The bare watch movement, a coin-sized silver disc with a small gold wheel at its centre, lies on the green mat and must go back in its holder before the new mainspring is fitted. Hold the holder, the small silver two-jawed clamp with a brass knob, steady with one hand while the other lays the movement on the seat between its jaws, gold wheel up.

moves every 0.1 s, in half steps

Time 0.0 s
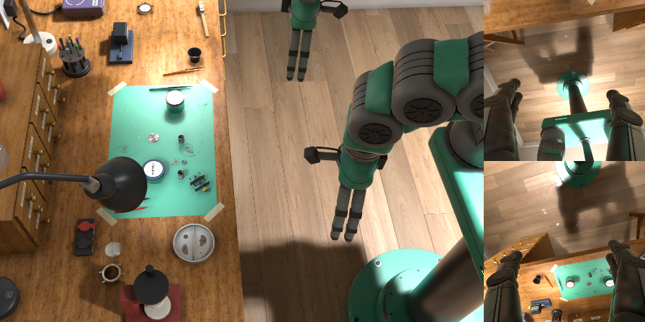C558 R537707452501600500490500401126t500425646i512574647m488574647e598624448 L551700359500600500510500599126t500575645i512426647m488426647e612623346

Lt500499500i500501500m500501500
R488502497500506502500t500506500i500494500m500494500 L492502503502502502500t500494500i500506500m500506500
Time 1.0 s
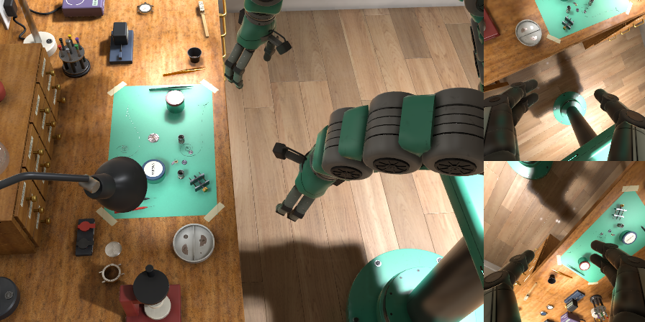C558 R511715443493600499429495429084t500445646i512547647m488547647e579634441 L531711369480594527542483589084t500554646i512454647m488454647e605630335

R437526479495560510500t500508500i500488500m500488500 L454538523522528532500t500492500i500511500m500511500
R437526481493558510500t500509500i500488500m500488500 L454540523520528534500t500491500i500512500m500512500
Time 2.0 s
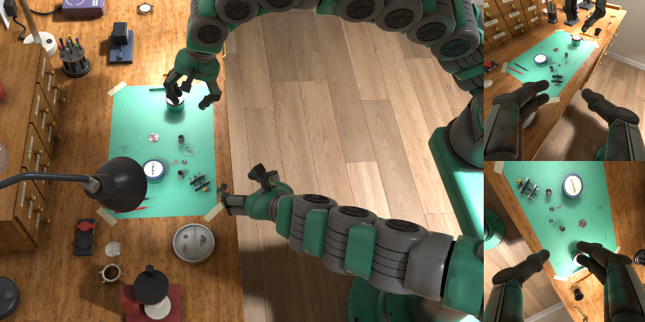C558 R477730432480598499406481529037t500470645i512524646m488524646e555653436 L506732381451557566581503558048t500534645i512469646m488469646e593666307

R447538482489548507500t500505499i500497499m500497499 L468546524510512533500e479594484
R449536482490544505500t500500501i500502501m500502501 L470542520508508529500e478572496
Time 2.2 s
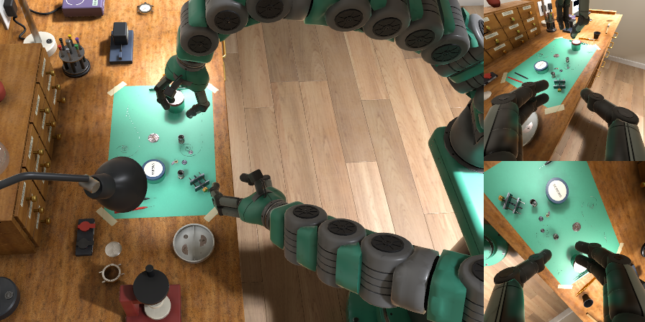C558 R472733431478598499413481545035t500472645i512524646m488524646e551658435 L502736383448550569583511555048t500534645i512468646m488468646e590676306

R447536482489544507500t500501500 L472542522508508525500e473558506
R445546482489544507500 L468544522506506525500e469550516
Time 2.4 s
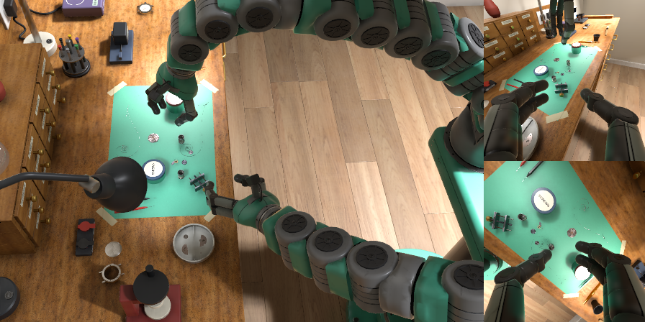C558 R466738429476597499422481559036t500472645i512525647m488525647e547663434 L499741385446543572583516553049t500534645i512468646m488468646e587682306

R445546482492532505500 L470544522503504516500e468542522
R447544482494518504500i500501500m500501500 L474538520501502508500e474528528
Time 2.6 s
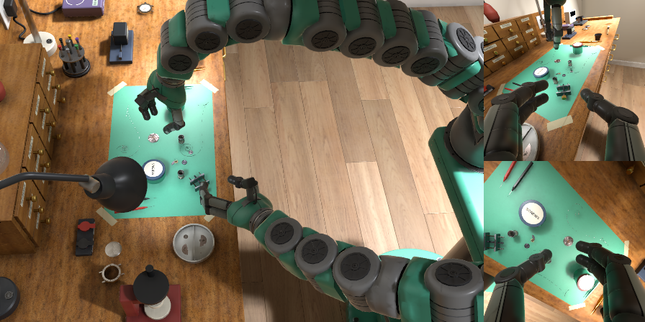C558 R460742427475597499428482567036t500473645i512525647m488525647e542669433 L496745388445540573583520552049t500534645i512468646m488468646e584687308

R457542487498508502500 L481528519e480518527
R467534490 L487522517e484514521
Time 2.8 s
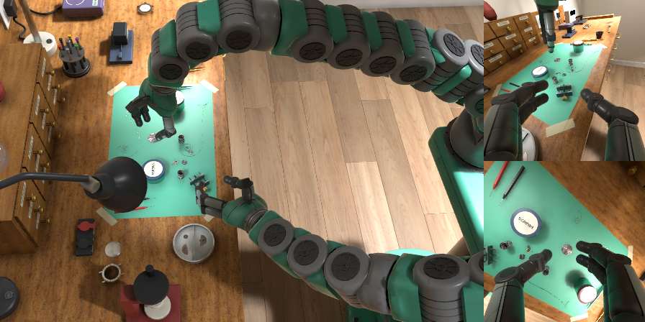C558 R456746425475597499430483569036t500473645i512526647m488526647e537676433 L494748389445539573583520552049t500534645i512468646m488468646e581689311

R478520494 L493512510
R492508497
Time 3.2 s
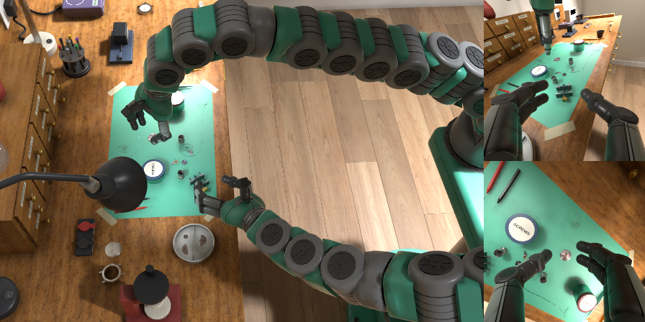C558 R454748425474597499430482569036t500473645i512526647m488526647e535680432 L493749390444539573583520552049t500534645i512468646m488468646e580690313

hold
hold
R496506506t500504500i500495500m500495500
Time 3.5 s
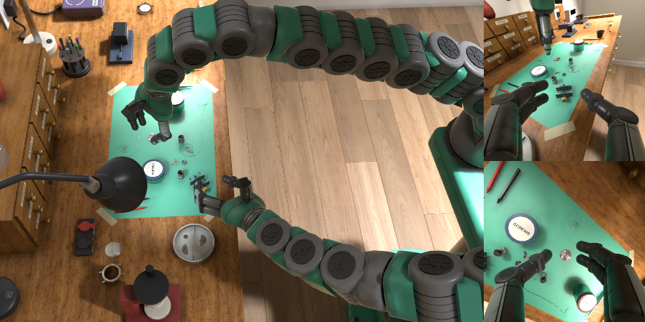C558 R454748425474597499430482569036t500473645i512526647m488526647e535680432 L493749390444539573583520552049t500534645i512468646m488468646e580690313

R491512511t500505500i500494500m500494500
R487518515
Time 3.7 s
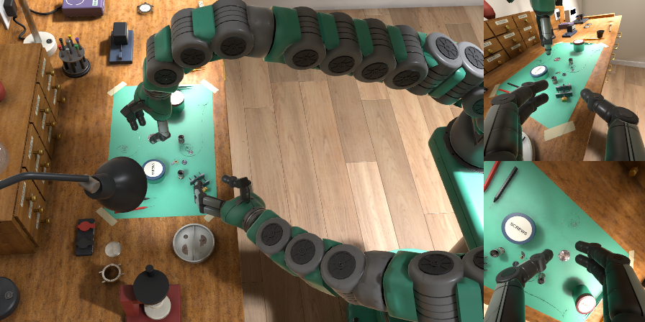C558 R453749426474597499430482569031t500475645i512523647m488523647e534682433 L493749390444539573583520552049t500534645i512468646m488468646e580690313

R485520515500500498500t500505500i500494500m500494500
R487522513t500505500i500494500m500494500
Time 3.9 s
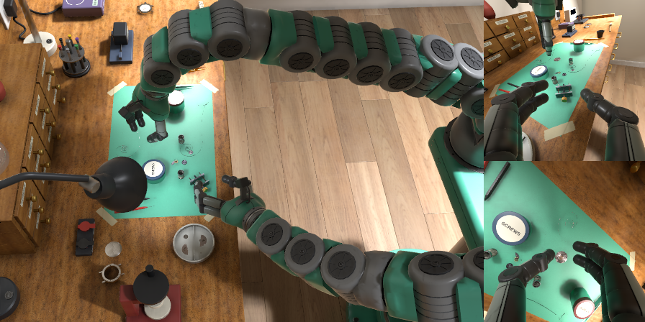C558 R452751427475597499430482569026t500478645i512520647m488520647e532686434 L493749390444539573583520552049t500534645i512468646m488468646e580690313

R491524509i500494500m500494500
R493524508500500500500t500505500i500494500m500494500
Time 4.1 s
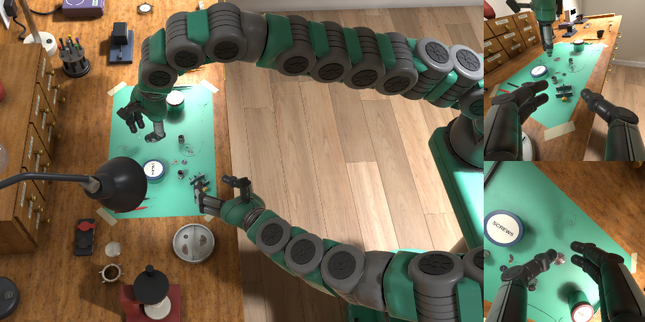C558 R451753428475597499430483569019t500481645i512516647m488516647e531688435 L493749390444539573583520552049t500534645i512468646m488468646e580690313

R496524506t500504500i500494500m500494500
R498520502t500504500i500494500m500494500
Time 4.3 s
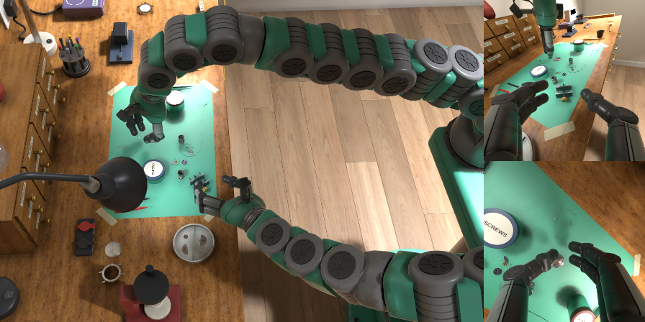C558 R450756429476597499430483569013t500483645i512513647m488513647e530690435 L493749390444539573583520552049t500534645i512468646m488468646e580690313

R498516500t500505500i500494499m500494499
R500516500i500494499m500494499
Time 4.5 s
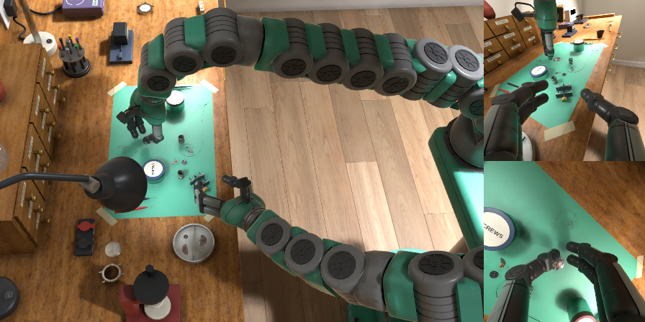C558 R450758429475597499430483569007t500485645i512510647m488510647e530690435 L493749390444539573583520552049t500534645i512468646m488468646e580690313

R500516500t500505500i500494500m500494500
R500510500t500505500
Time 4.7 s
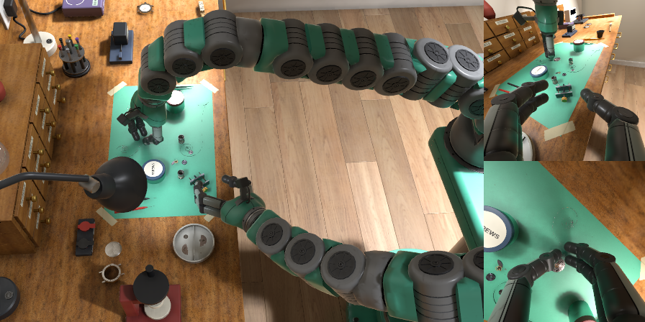C558 R450759429475597499430483569001t500488645i512507646m488507646e530691435 L493749390444539573583520552049t500534645i512468646m488468646e580690313

R500508500t500504500
Rt500504501
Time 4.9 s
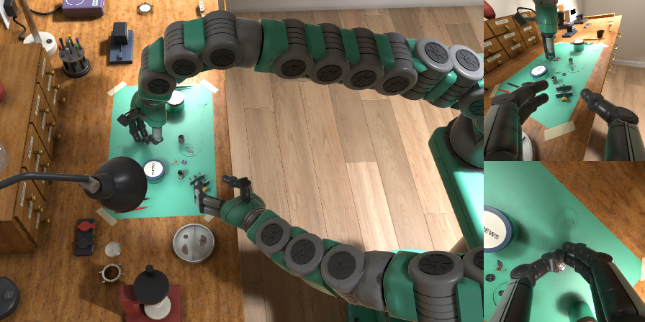C558 R450760429475597499430483569000t500492645i512505647m488505647e530690435 L493749390444539573583520552049t500534645i512468646m488468646e580690313

Rt500501500i500498499m500498499
Rt500504498i500495498m500495498
Rt500508496i500492496m500492496
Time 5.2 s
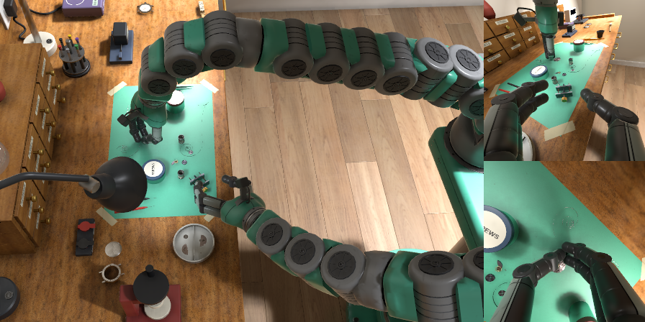C558 R450760429475597499430483569000t500493645i512504647m488505646e530690435 L493749390444539573583520552049t500534645i512468646m488468646e580690313

R502506502t500509495i500492496m500491496
R512506501498500496500t500508496
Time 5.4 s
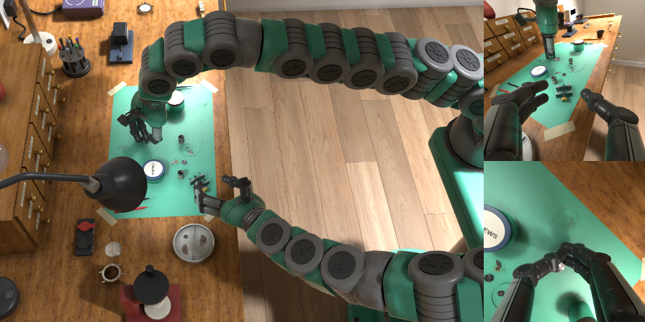C558 R450760429475597499430483569000t500495644i512502646m488503645e530690435 L493749390444539573583520552049t500534645i512468646m488468646e580690313

R522504500498500494500
R526504500501500492500
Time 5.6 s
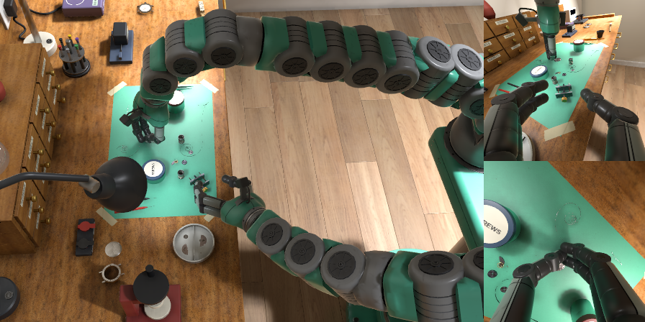C558 R452760429477597499429484569000t500495644i512502646m488502645e531689435 L493749390444539573583520552049t500534645i512468646m488468646e580690313

R526504500501500490500
R522504500501500490500
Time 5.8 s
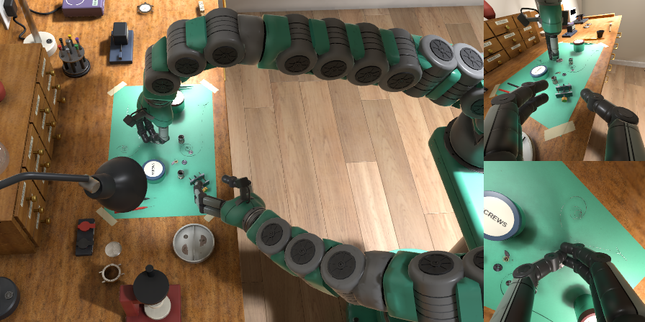C558 R455760429480598499429486569000t500495644i512502646m488502645e532687435 L493749390444539573583520552049t500534645i512468646m488468646e580690313

R518504501499500492500
hold
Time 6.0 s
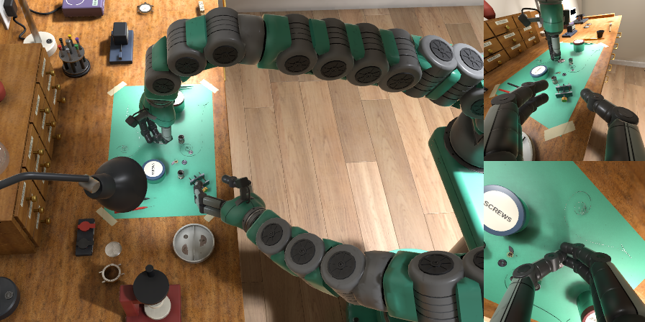C558 R457760429483599499428488569000t500495644i512502646m488502645e532687435 L493749390444539573583520552049t500534645i512468646m488468646e580690313

hold
R502504500
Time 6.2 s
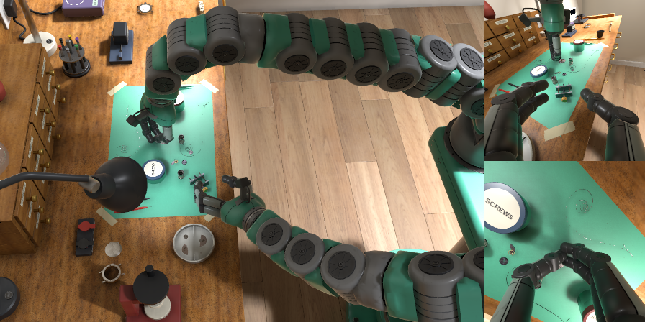C558 R457760429484599499428489569000t500495644i512502646m488502645e532687435 L493749390444539573583520552049t500534645i512468646m488468646e580690313

hold
R502502500500502498500 L498502500
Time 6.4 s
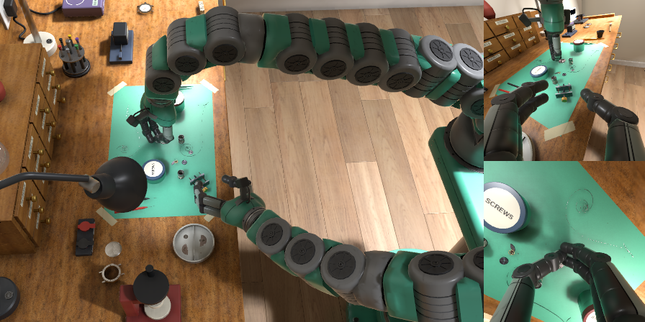C558 R457760429484599499428489569000t500495644i512502646m488502645e532687435 L493749390444539573583520552049t500534645i512468646m488468646e580690313

R504486500500504498500 L491516507
R506468502500510498500 L483530517500502500500e478516528
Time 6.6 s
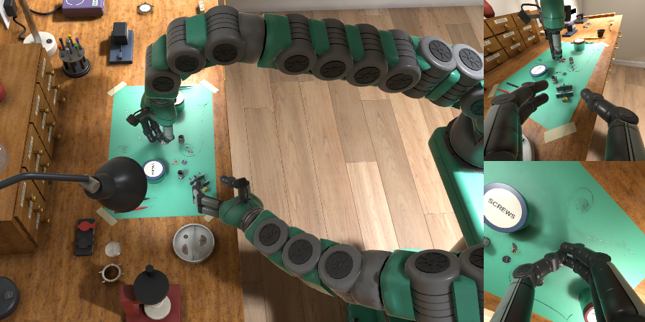C558 R458758429485599499430490570000t500495644i512502646m488502645e531687435 L492751391445539574583520552049t500534645i512468646m488468646e579691314

R510456505498518498500 L478538524e469518538
R516460505496526496500 L478540526500502500500e471520540
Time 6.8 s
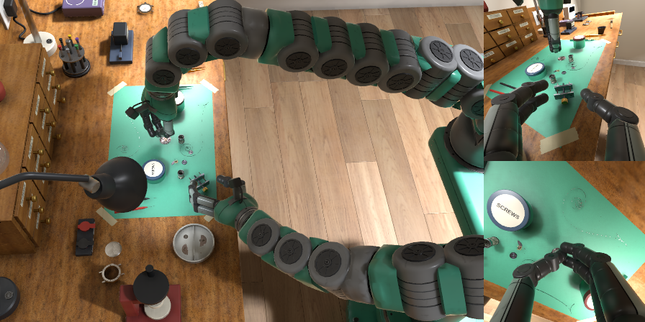C558 R459754430485599500435491576000t500495644i512502646m488502645e532685435 L490755394446539574584520551049t500534645i512468646m488468646e576693318

R522466504496530494500 L482528521e480516533
R522472504497528492500 L487516515e486510523
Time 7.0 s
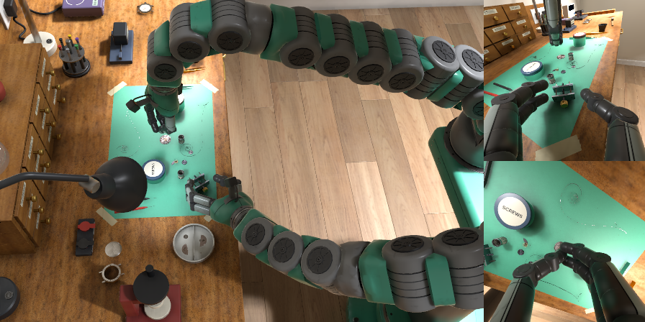C558 R462750430488599500444493582000t500495644i512502646m488502645e533683435 L488758396446539575584520550049t500534645i512468646m488468646e573695322

R520476505496524494500 L493508508
R520484505498518496500t500504498i500496498m500496498
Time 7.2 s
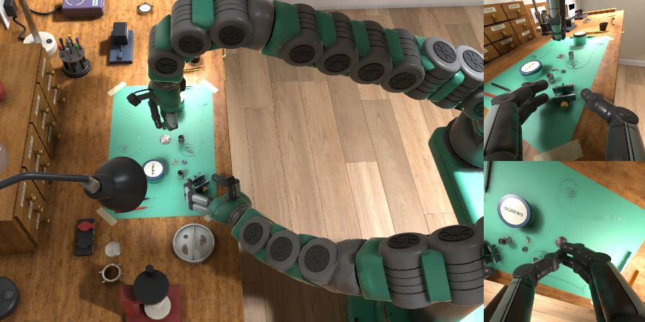C558 R464748431489599499451495587000t500495644i512502646m488502645e534681435 L487759397446539574584520550049t500534645i512468646m488468646e572695323

Rt500499500i500499500m500499500
R504498500500502498500
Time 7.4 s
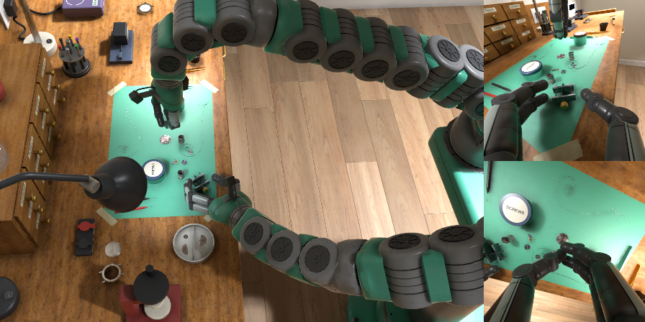C558 R465747431490599500452495588000t500494644i512502646m488502646e535679435 L487759397446539574584520551049t500534645i512468646m488468646e572695323

hold
Rt500501500m500499500
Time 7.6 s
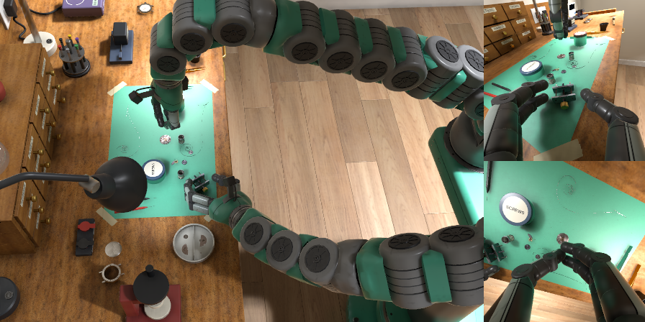C558 R465747431490600500452496588000t500493644i512502646m488502646e535679435 L487759397446539574584520551049t500534645i512468646m488468646e573695323

Ri500499500
Rt500493503i500509503m500509503
Rt500471508i500531507m500523506
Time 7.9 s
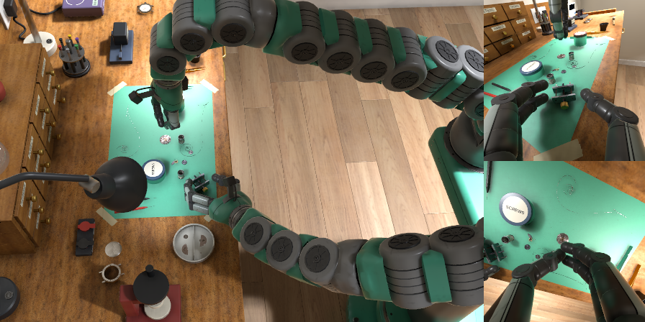C558 R465747431490600500452496588000t500493645i512503647m488503646e534680435 L487759397446539574584520551049t500534645i512468646m488468646e573695323

Rt500447505i500551505m500550505
Rt500446501i500556500m500563499
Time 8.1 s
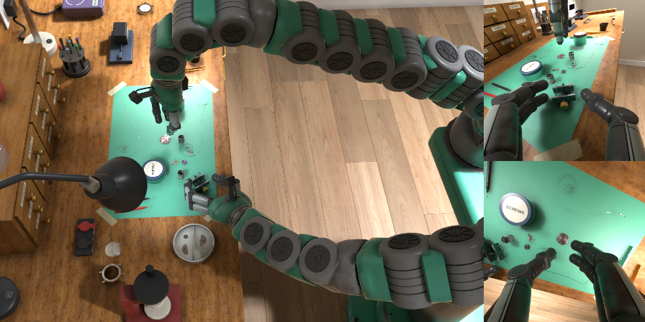C558 R465747431490600500452496588039t500469652i512527653m488523652e534680435 L487759397446539574584520551049t500534645i512468646m488468646e573695323

Rt500461496m500550495
Rt500476494i500526495m500530494
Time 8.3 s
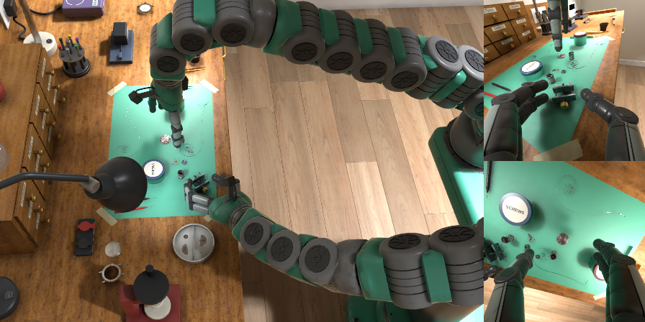C558 R465747431490600500452496588106t500437650i512559651m488562651e534680435 L487759397446539574584520551049t500534645i512468646m488468646e573695323

Ri500515495m500512496
Rt500493497
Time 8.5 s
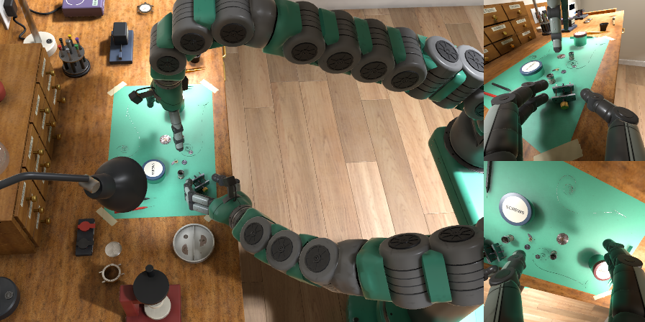C558 R465747431490600500452496588126t500428647i512569649m488572648e534680435 L487759397446539574584520551049t500534645i512468646m488468646e573695323

Rt500500499i500502498m500499499
R500504498t500507499i500494499m500492499
